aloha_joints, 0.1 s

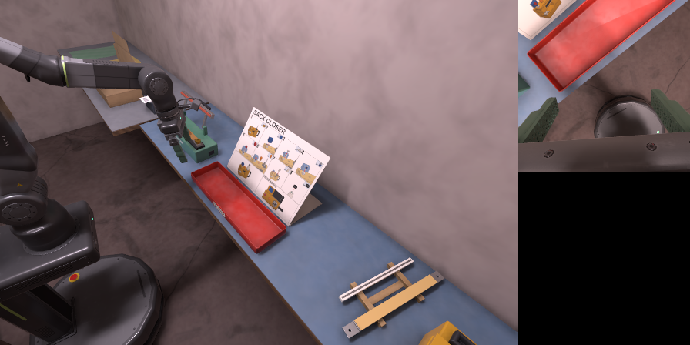R joints 1 20 83 -6 67 26, 543 -92 273, 18 -9 -98, -43 -90 1, 110. Torso joints 412. Base. Camera 387 -780 787, 40 62 -68, 86 -52 4
[0.012, 0.352, 1.441, -0.101, 1.168, 0.458, 1.00, 0.412, 0.000, 0.000, 0.000]

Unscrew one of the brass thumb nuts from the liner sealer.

[-0.094, 0.367, 1.391, -0.247, 1.166, 0.851, 1.00, 0.412, 0.000, 0.000, 0.000]
